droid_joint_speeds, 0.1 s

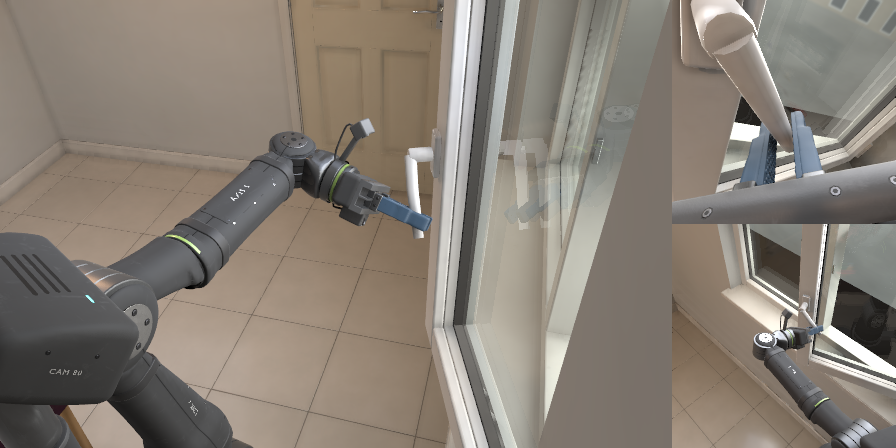R joints 9 -5 97 -77 93 56, 304 -266 1343, -21 -95 -22, -81 4 59, 17. Camera -345 -362 1854, 74 26 -62, 29 -96 -6

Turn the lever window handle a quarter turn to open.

[0.03, -0.03, 0.11, -0.41, 0.06, -0.55, 1.00]
